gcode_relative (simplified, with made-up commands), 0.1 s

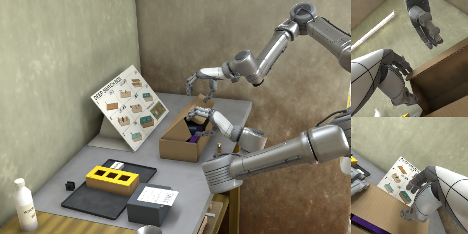R 700 -135 1119, 40 7 -91, 90 15 41, 51, tips 13 17 134, 25 85 135, 7 85 135, -12 85 131. L 663 -26 1051, 93 8 -36, -36 -6 -93, 59, tips 12 -13 134, 25 -89 135, 7 -88 135, -11 -89 131. Base. Camera 33 1345 1803, 42 -80 -43, -90 -44 -4

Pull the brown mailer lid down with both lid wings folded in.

T1 G91 G1 X-0.5 Y2.6 Z-8.8
T2 G91 G1 X-3.7 Y-0.2 Z3.6 A0.0 B0.0 C0.0 S56.4
